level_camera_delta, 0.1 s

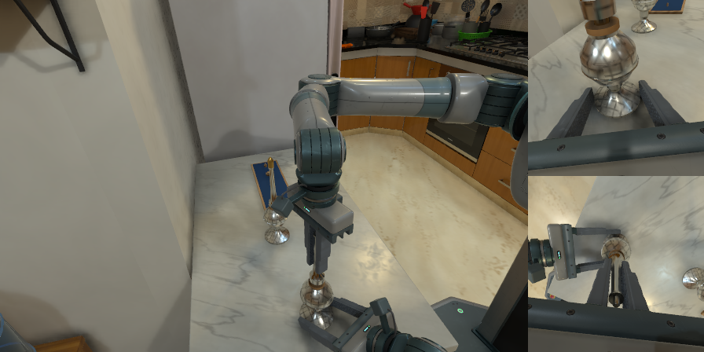R 66 482 411, 0 100 0, -52 0 85, 17. L 69 650 408, -56 46 70, 78 0 62, 78. Base. Camera 667, -5 54 84, 100 9 0

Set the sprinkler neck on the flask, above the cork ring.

R500506500500500500483 L500500499500500500490 B500500500
